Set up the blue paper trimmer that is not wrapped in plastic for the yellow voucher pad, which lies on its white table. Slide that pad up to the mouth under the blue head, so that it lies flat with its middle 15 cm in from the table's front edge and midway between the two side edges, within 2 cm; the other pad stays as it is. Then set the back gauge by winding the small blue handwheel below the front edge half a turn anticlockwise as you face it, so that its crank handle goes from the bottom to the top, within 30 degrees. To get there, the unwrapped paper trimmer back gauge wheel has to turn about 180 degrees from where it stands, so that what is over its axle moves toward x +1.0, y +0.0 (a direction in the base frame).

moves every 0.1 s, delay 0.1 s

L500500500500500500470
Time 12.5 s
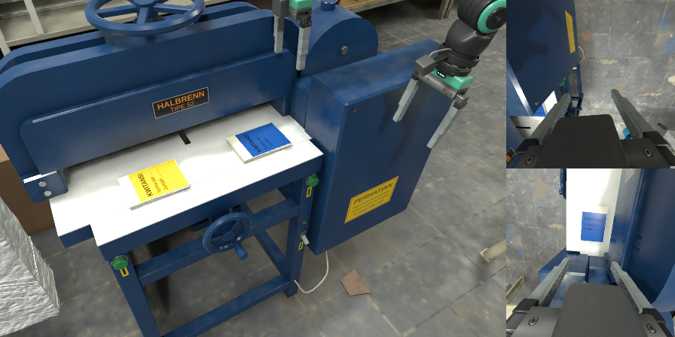C544 R523614451500600500450500587080e559509475 L585630405483599499555508417080e637525414

R502500494500498501500 L500500498500497500500
R504499486499496502500 L501500496501492500500
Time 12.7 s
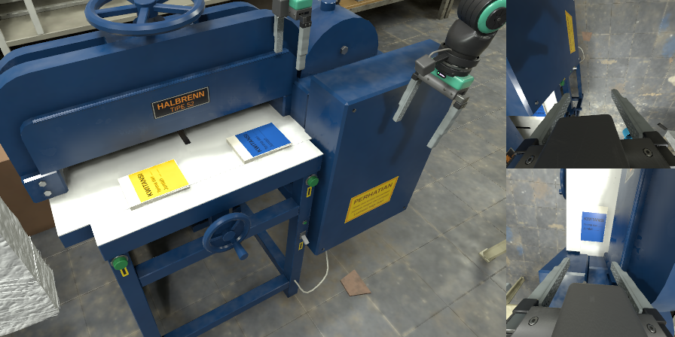C544 R523614450500600500450500587080e559509475 L585630405483599498555508417070e637525414

R508498473497492503500 L501500492503484500500
R513496462496489504500 L502500489504477501500
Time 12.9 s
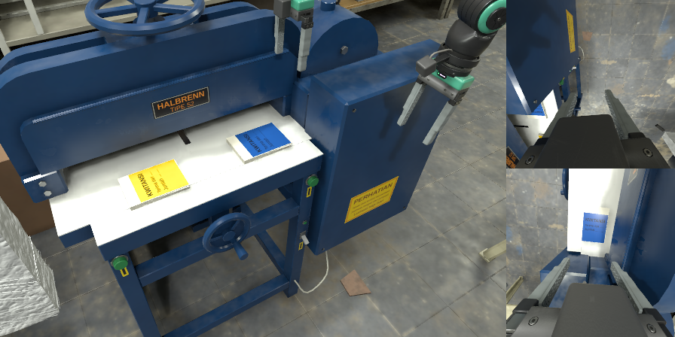C544 R524613447498600499448500585080e560510474 L585630404483599498561509421050e637525414

R520495451495485505500 L503500485505469501500
R529494443494481507500 L505500482506461501500
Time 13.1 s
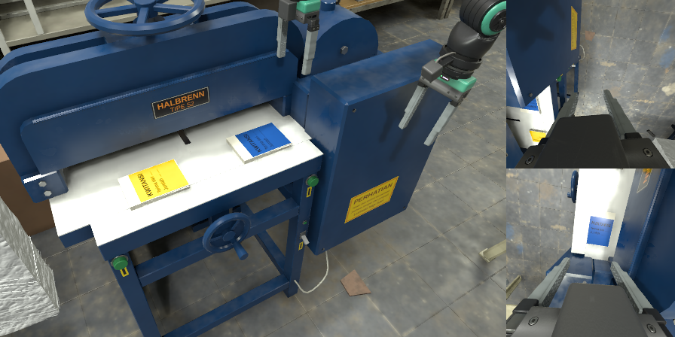C544 R526613440496600497442500581080e563511472 L585630402483598498571511431050e637525413

R540495439492479507500 L506500479507454501500
R550495438491477507500 L507500476508448501500
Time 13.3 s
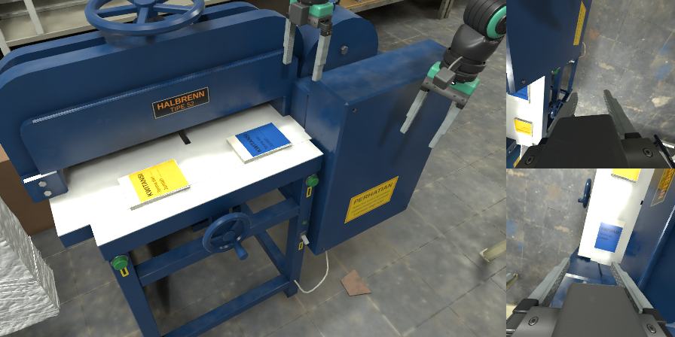C544 R532612431492599493433500574080e568512471 L586630399483598498585514450050e638525413

R559496443491476506500 L508500474509444502500
R564497450491476505500 L510499473509441502500
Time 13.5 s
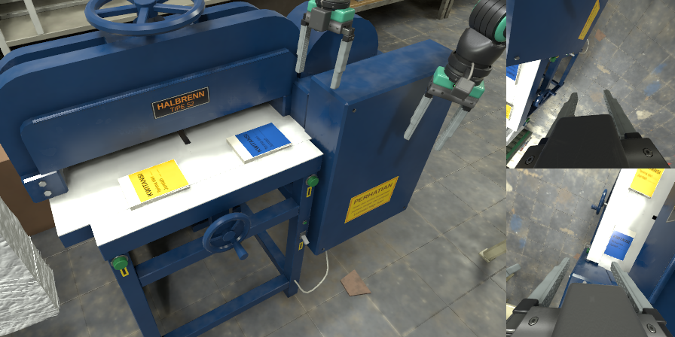C544 R540611421490599487424501565080e575515470 L587630395483598498596516478050e638525412

R567499461491477504500 L511499473509440502500
R568500473491478504500 L512499474509440502500
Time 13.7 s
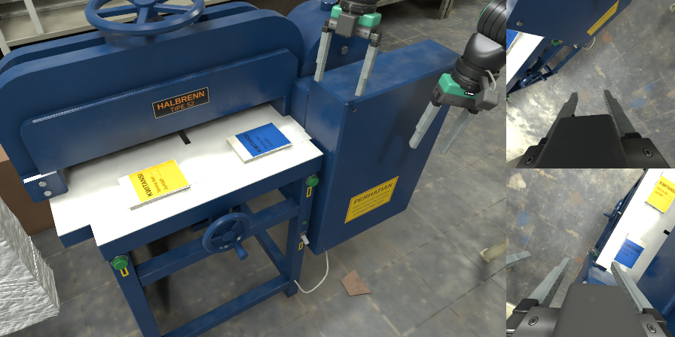C544 R551611414489598481416501555080e581517471 L589629391482598497598518511050e638525412

R568502486492480503500 L512500474509440503500
R566503497493481502500 L513500475509441503500
